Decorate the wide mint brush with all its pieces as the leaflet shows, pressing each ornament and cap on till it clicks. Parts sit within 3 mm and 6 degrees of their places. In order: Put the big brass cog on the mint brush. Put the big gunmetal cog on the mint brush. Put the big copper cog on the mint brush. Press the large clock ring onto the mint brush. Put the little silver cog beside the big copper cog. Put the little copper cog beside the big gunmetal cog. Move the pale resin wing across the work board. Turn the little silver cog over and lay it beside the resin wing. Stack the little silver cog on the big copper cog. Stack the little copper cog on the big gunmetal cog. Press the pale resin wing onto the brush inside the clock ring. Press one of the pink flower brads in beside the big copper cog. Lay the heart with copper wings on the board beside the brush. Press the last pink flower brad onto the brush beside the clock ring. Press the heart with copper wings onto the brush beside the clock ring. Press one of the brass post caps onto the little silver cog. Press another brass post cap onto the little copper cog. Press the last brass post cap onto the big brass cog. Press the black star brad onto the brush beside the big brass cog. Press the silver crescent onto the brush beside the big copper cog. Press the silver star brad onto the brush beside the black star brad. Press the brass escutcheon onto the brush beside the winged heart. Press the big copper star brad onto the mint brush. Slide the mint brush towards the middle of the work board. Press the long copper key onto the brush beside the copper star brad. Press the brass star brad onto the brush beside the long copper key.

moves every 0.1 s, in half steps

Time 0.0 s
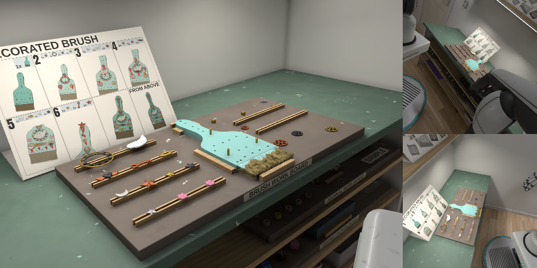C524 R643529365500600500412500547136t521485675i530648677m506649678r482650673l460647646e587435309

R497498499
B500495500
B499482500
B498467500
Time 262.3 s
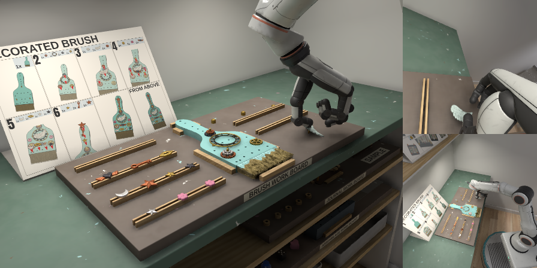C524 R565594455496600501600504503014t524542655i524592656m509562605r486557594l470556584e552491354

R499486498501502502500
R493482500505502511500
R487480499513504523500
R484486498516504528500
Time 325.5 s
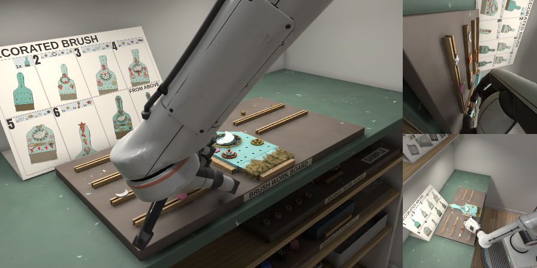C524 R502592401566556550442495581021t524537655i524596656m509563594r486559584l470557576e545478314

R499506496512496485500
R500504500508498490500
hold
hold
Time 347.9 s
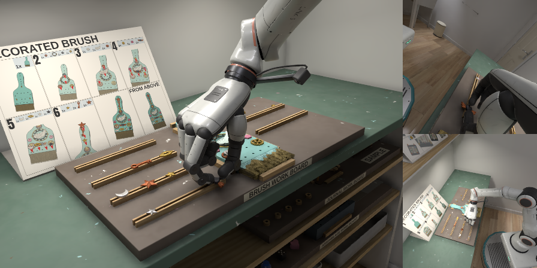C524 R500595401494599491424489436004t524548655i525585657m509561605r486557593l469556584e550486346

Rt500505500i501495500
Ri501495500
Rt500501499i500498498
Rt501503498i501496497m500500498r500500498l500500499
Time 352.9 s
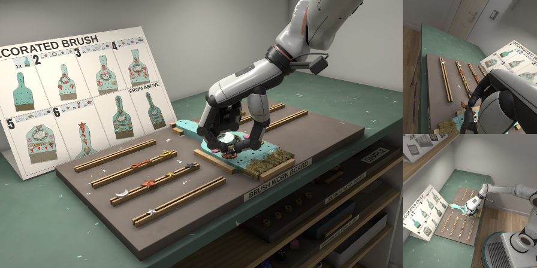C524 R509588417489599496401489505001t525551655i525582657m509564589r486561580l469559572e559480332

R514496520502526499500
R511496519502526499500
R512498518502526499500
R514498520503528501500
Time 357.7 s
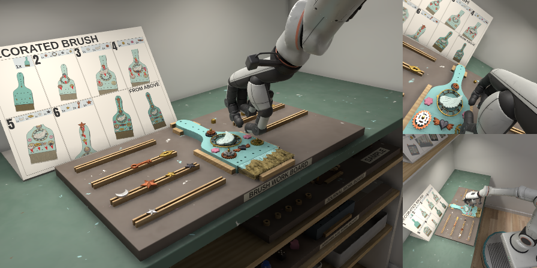C524 R520589448492600504455493589004t525549654i526585656m509562604r486557593l470556584e558479329

R510496571502532496500t500504499i500496499m500500499r500501500l500500499
R508498569502530496500t501507497i501493497m500500496r500500496l500500496
R508498569502530496500t500499500i500501500m499500501r499500500l501500500
R510500568502530496500t500497501i500502501r500500502
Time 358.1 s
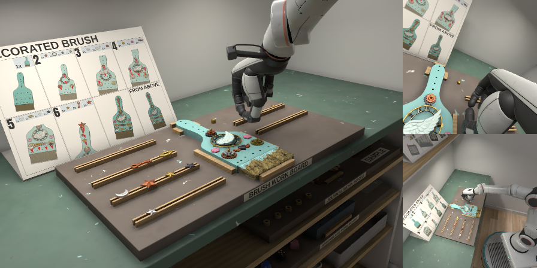C524 R522589464495600505476494597000t525554652i526580654m509561602r486557591l470556582e556482338

R510500571503532498500i499504502r500500503
R511502577501534497500l500500501
R512504581501538497500t500500501
R513506576502538496500
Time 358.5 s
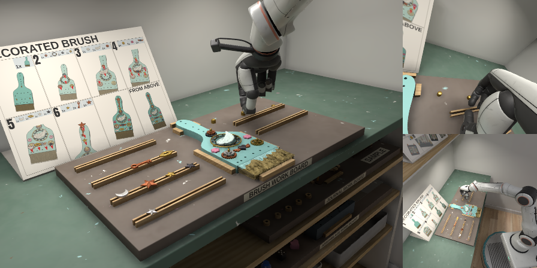C524 R524589480497600504501496600001t525550654i526583656m508561606r486557594l470555585e552489351

R511506565501538494500
R507506546501532494500
R505506528502522496500
R505504514503512498500
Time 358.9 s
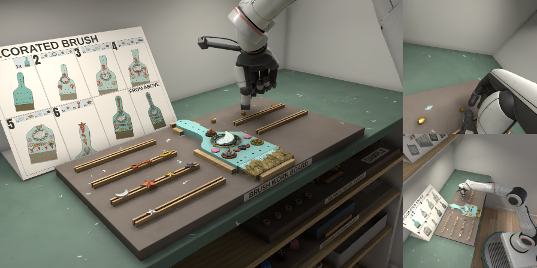C524 R525591491499600504524497597001t525550655i526583656m508561606r486557594l470555585e548496360

Ri501500500
hold
hold
R501500497
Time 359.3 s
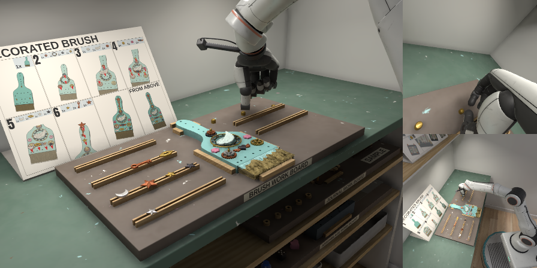C524 R526592492500600505526495597001t525550655i527583656m508561606r486557594l470555585e547496361

Ri499500500
R497504499
R494510499
R492516498
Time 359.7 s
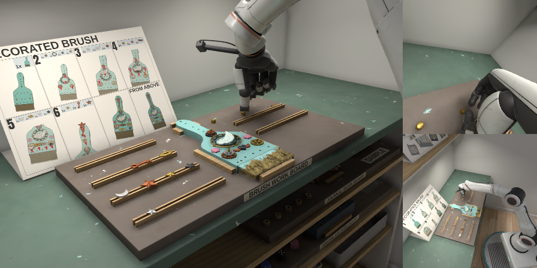C524 R525593492500600505525495597001t525550655i526583656m508561606r486557594l470555585e547497361

R492516498
R494514499
R498510497
R501506497
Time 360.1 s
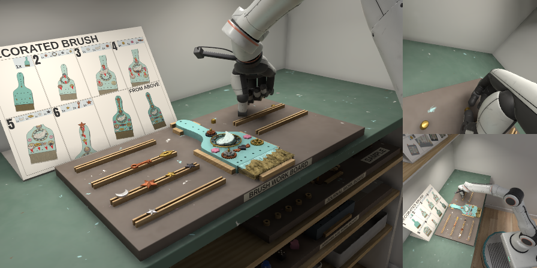C524 R524597492500600505525495597001t525550655i526583656m508561606r486557594l470555585e546498363

R501502497
hold
Rt500504500i501497501
Rt500505500i501496501
Ri501495500
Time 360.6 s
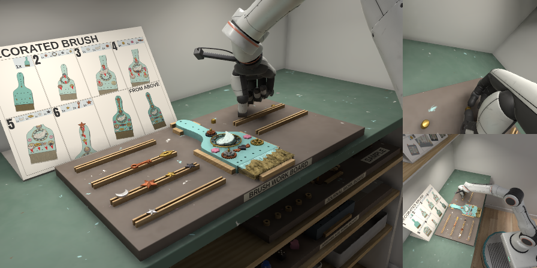C524 R524597492500600505525495597000t525552655i527581657m508561606r486557594l470555585e546498363

Rt499504499i500494499
Rt499501499i499498499
Rt500504497i500496497m500500497r500500498l500500498
Ri501495497m501500496r500500496l501500496
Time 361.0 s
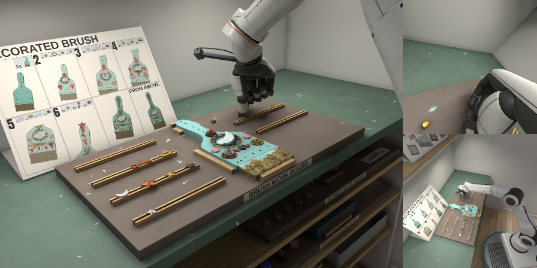C524 R524597492500600505526495597000t524553655i526580657m508561605r486557594l470555584e546498363

Rt501506497i501494497m501500495r500500496
Rt501507497i501493497m500500495r500500496l501501496
Rm500500495r500500496l501501496
Rt500508497i501492496m500500496r500500496
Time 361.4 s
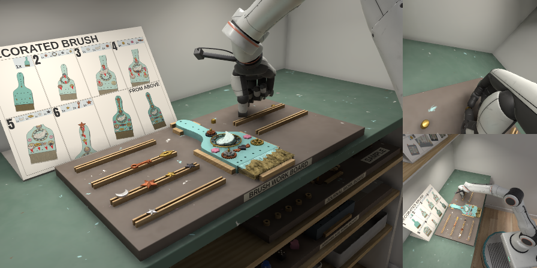C524 R524597492500600505526495597000t525553655i526580657m509562599r486557588l470556579e546498363

R499496498t501508496m500500496r500501496l500501497
R499488498t501509496i502491496m500500496r500501496l500501497
R500478493500500500500m500500496l500501497
R496470473t500506497i501494497m500501496r499501497l500501497
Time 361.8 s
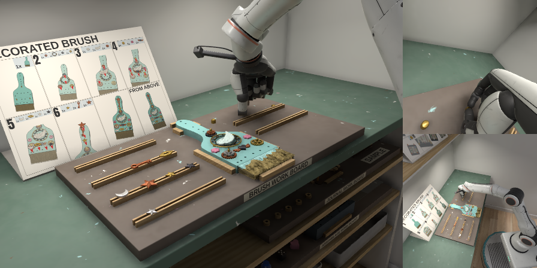C524 R524595492500600505526496597000t525553655i526580658m509562593r486558583l470557575e546497362

R490468449m500501497r499501497
R484472424m500501497r499502498l500501498
R482476406m500502498r500502498l500501499
R479482398t500507497i501493496
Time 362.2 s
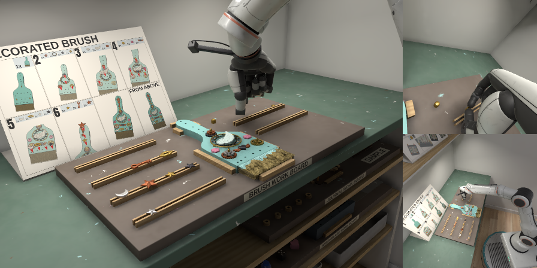C524 R521590477500600505526495597000t525553655i526580658m509563590r486559580l469559573e547488349

R479486398t500508496i501492495r500502499
R478490396t501509496i502491495
R479490398t501510495i502490494
R479492398t500511495i502489494
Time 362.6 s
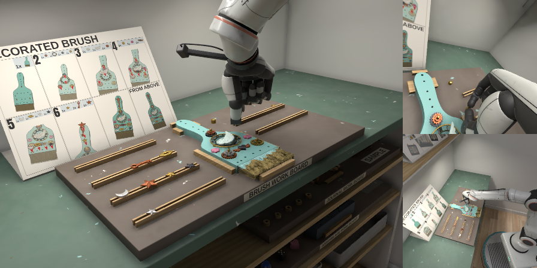C524 R516587455500600506526494596000t525553655i526580657m509564589r486561580l469559572e550481333

R480494395
R479496398
R480498403
R483500415
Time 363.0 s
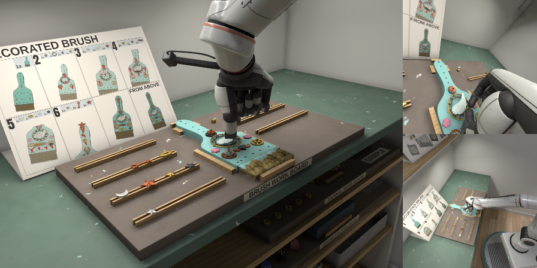C524 R511587434500600506526494596000t525553655i526579657m509564589r486561580l469559572e555477318

R485502432
R490504453
R494506473
R498504487
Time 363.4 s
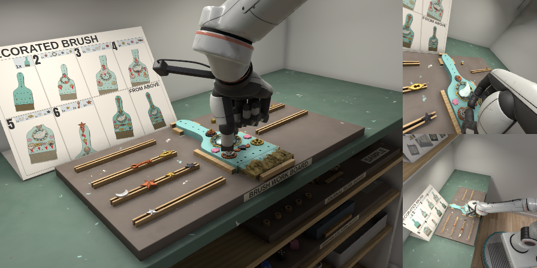C524 R509588423500600506526495596000t524553655i526579657m509564589r486561580l469559572e558476312

hold
Rt500508497i501492496r499501499
Rt500505498i501494497
hold
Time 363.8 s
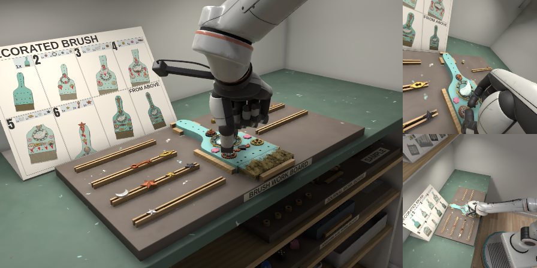C524 R509588422500600505526496597000t524553655i526580658m509564589r485561579l469559572e558476312

R499500503t500505497
R499502503
R499504503
R500504500
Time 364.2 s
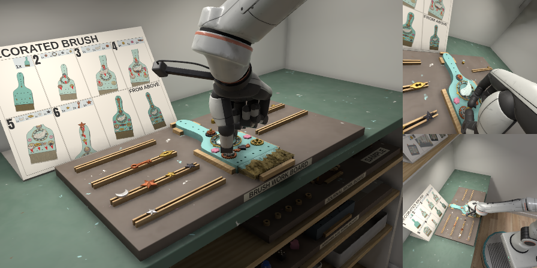C524 R509588423500600504526496597000t524553655i526579658m509564589r485561579l469559572e557476312

R502504499
R502506499
R500506500
R500506500
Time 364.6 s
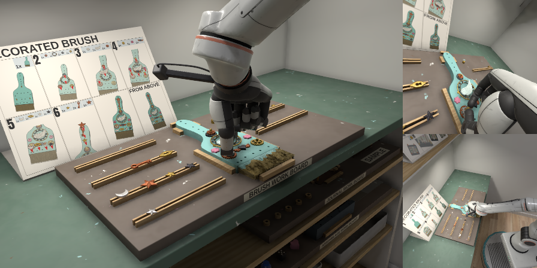C524 R509590423500600504526496597000t524553655i526579658m509564589r485561579l469559572e557476313

hold
hold
R501506497t500507497i501493496
R501510497t500508496i501492495
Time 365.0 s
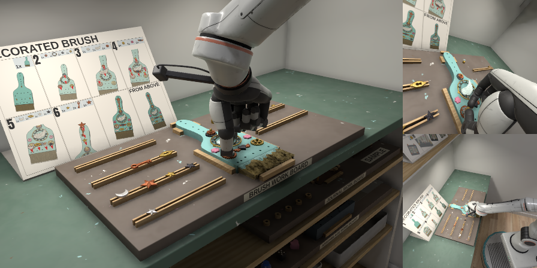C524 R509590423500600505526495597000t524553655i526580657m509564589r485561579l469559572e557476313

R502512499t501509496i502491495
R502514499t501510496i502490495
R502514499t501511496i502489495
R502516499
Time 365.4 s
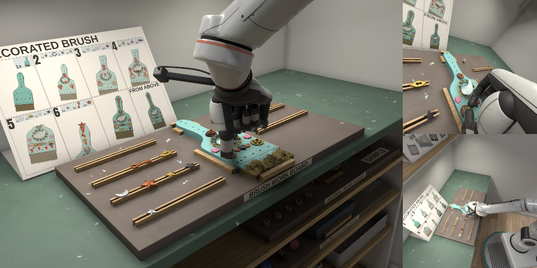C524 R509590423500600505526495597000t524553654i526579656m509564589r485561579l469559572e556476313

R502518499
Rt501512495
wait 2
R500508500t501506498i501494498
R500500500t500500501i500499500
R502498499t500499500i500501500
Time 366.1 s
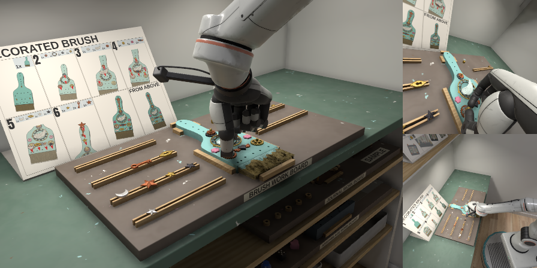C524 R509590423500600505526496597000t524553655i526579657m509564589r485561579l469559572e557476313

R502496499t500498500i500502500
R500488500t500497500i500503500
R499480503t500496500i500503500
R497478521i499505500m500498507r501497504l501497504
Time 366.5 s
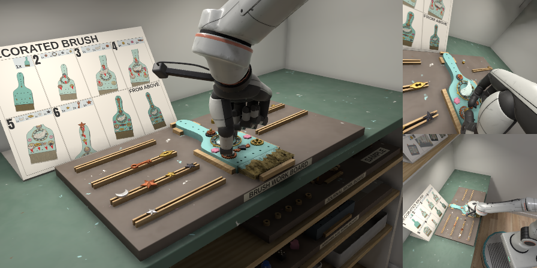C524 R509588423500600504526496597003t524550655i526582657m509564589r485561579l469559572e557476312

R497484546m500497510r500498504l501496505
R495490574t500499500m500497511r500497509l500499506
R493492589t500502500i500499500m499500510r500498511l501499509
R493494597t501505499i501496499m499501506r500499508l501500507
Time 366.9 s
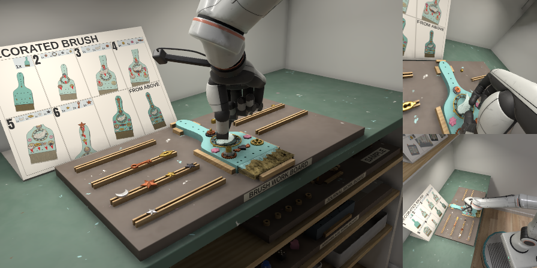C524 R508586437500600504525496597004t524548655i525586657m509561601r486558589l469556580e552478322

R493496599t500502500i500497500m500501504r500500505l501499505
R494500598t500503499i500497498m500500501r500500501l501500501
R493504597t500499501i500499500m500500501r500500501
R493506597
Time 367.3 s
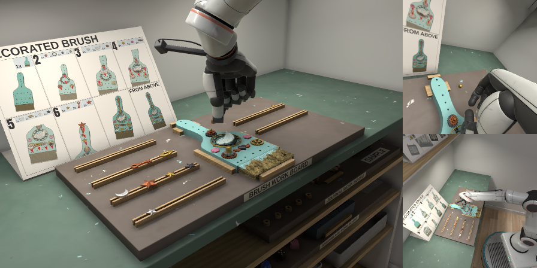C524 R506586459500600503525497597000t524551654i526583656m509561605r486557594l470556584e545484338

R494510594i500500501
R493514582t500499500
R496516565
R498516540
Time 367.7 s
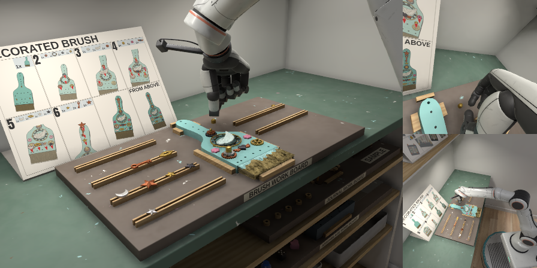C524 R505589477500600503525497597001t524550655i526584657m509561605r486557594l470556584e541492352

R499516520
R500510507
hold
hold
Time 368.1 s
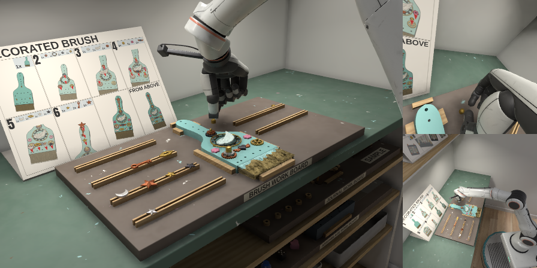C524 R504592480500600504525496597001t524550655i526584657m509561605r486557594l470556584e540494355

R501496497
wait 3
R501496497
hold
hold
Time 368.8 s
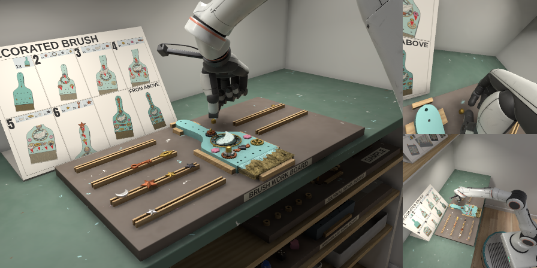C524 R504592480500600504526496597001t524550655i526584657m509561605r486557594l470556584e540494355

hold
R499506498
R494512499
R492516498
R493516500
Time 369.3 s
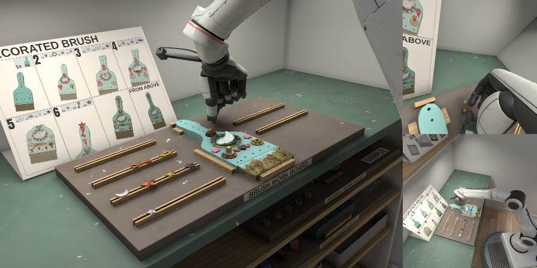C524 R503594480500600504526496597001t524550655i526584657m509561605r486557594l470556584e539494356

R496514498
R499510498
R501504497
R501502497500502500500
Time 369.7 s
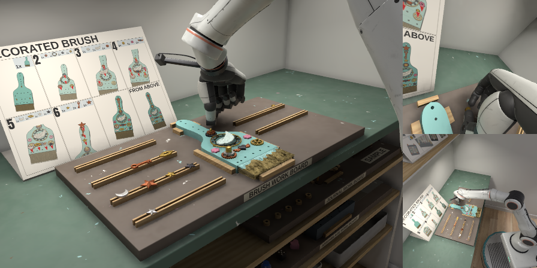C524 R503597480500600504526496597001t524550655i526584657m509561605r486557594l470556584e539495357

hold
hold
hold
Rt500505500i500495500
hold
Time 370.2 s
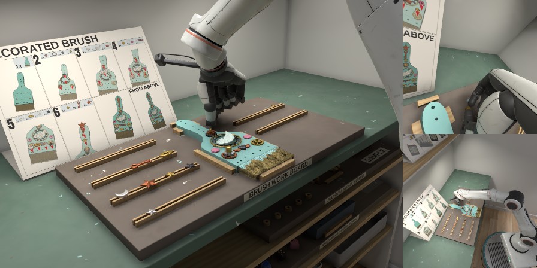C524 R503597480500600504526496596000t524552655i526582657m509561605r486557594l470556584e539496357

Rt500505500i501494500
Rt500499500i500499499
R502498499t501503498i501496497m500500499r500500499l500500499
Rm500500497r500500496l500500497
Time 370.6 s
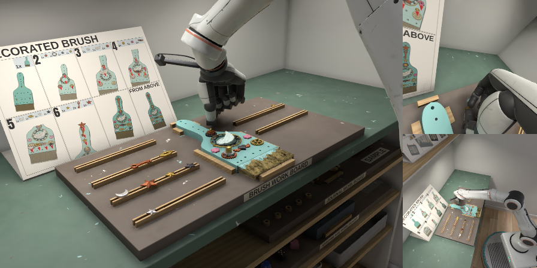C524 R503597480500600504526496596000t525553655i526580657m509561604r486557593l470556584e539496357

Ri501496498m500500496
Rt500505498m500500496r500500496l501501497
Ri500495498m500500496r500501496l501501497
Rt500506497m500500496l501501497
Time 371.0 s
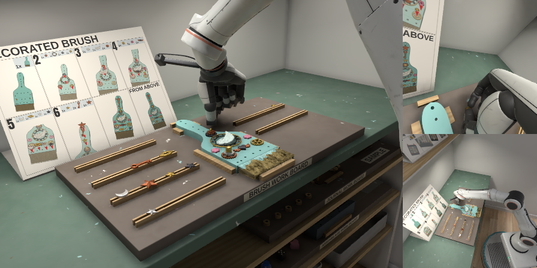C524 R503597480500600504526496596000t524553655i526580657m509562599r486558588l470557579e539496357

Ri501494497m500500496r500501497l500501497
R501492497t501507497i501493497m500501496r500501497
R501484497t501508496m500501496r500501496l500501497
R500472490t501505498i501495498m500500496r500501496l500501497
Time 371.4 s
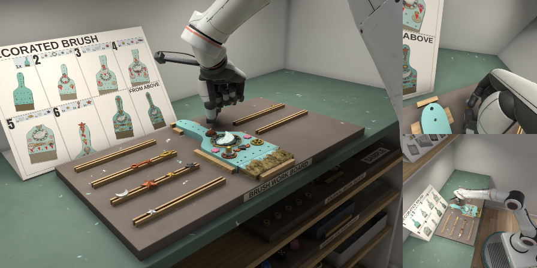C524 R503595480500600504526496596000t524553655i526580657m509563594r486559584l469558576e539495356

R500466478m500500496r499501496l500501497
R497464456m500501497l500501497
R495468433m500501497r499502498
R495474419
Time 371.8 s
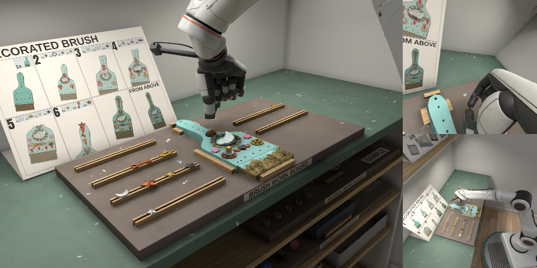C524 R502588469500600505526495596000t524553655i526580657m509563590r485560580l469559573e541489348

R495480414t501506497i501494497m500501499r500501499
R495488419t501507496i501493496
R496494430t501508496i501492496
R497500449t502510495i502491495r500501499
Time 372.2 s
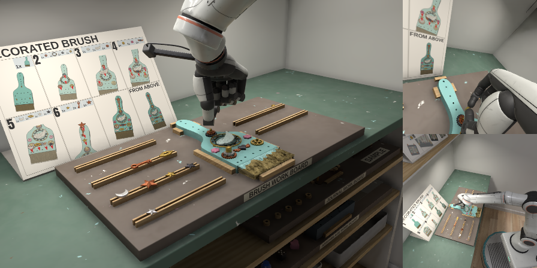C524 R501586453500600506526495596000t524553655i526580657m509564589r486561580l469559572e544483336

R497504468i502490495
R499506481t502511494
Rt501509495i501491495
R501500497t501506497i501494497m500500499
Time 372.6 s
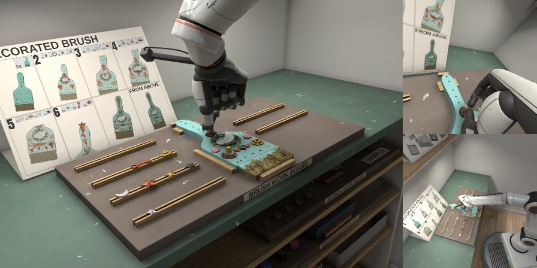C524 R500587450500600505526495596000t524553655i526579657m509564589r486561580l469559572e545482333

Rt501505498i501495498
hold
Rt501505497
hold
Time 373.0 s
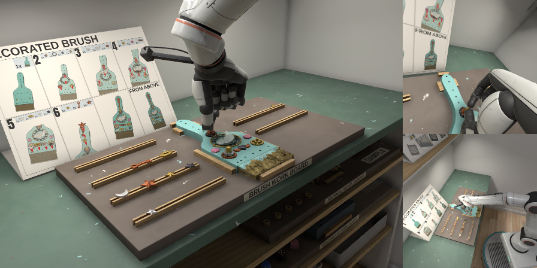C524 R500587450500600504526496596000t525553655i526579657m509564588r486561580l469559572e545482334

R502500499
hold
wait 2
R500500500
R501500502
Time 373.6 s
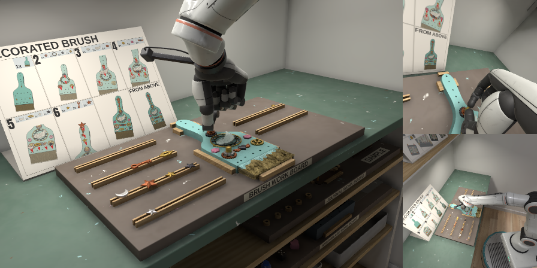C524 R500588450500600504526496596000t525553655i526579657m509564588r486561580l469559572e545482334

R501502502500498500500
R502502499
R501504497
R502504499
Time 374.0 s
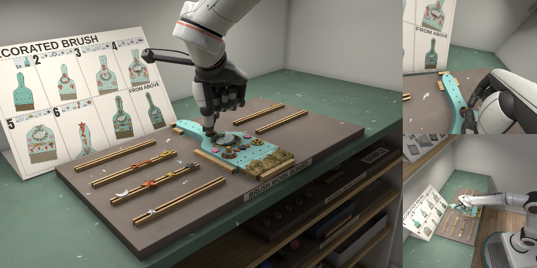C524 R500589451500600504526496597000t525553655i526579657m509564588r486561580l469559572e545482334

R502506499
R502506499
hold
Rt501506497i501495497m500500501
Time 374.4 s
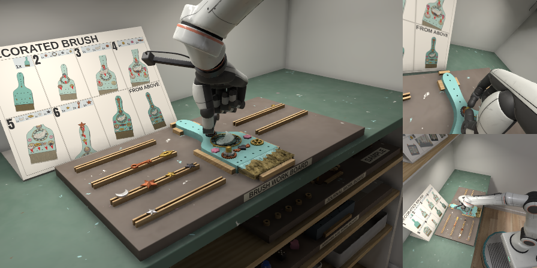C524 R500590451500600504525496597000t525553655i526579657m509564588r486561580l469559572e545482335

Rt501507497i501494497
Rt501508496i501493496
hold
R499504498t501509496i501492496
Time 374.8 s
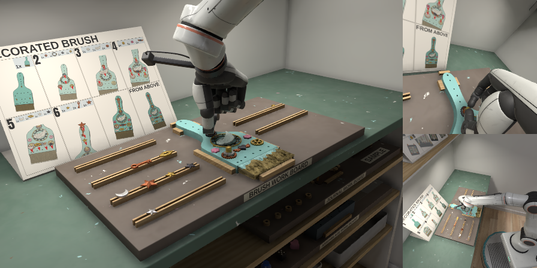C524 R500590451500600504525496597000t525553655i526579657m509564589r486561580l469559572e545482335

R499508498t501506498i501495498m500500499
R501512497
R502514499t501507497i501494497
R502514499500500500500t501508497i501493497
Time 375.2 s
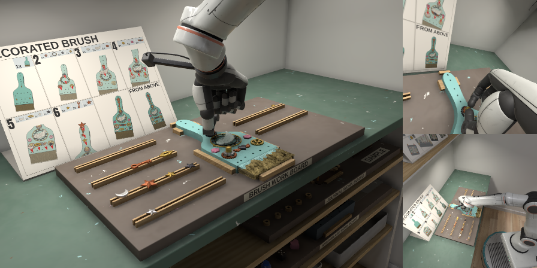C524 R500590451500600505526496597000t524553654i526579657m509564588r486561580l469559572e544482335

R502516499t502509496i502492496m500500501
Rt502510496i502491496
Rt502511496i502490496
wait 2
R499506498t501506498i501495498
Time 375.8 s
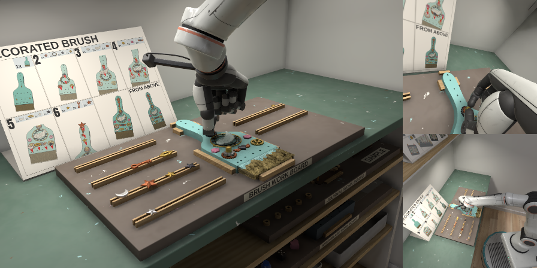C524 R500590451500600505526495597000t525553654i526579656m509564589r486561580l469559572e544482335

R499500498t500500499i500499500
R499498498t500499500i500501500
R500496500t500498500i500502500
R502486499t500497500i500503500
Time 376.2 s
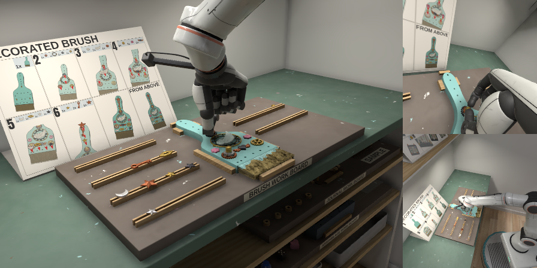C524 R500590451500600504526496597000t525552654i526580657m509564589r486561580l469559572e545482335

R503478501500502500500t500496500i500503500
R515474514499510498500t500496500i499505500m500498507r500497504l501498505
R531478532498518497500m500499508r500498504l500498504
R550486553498524497500m500500508r500497509l501497508
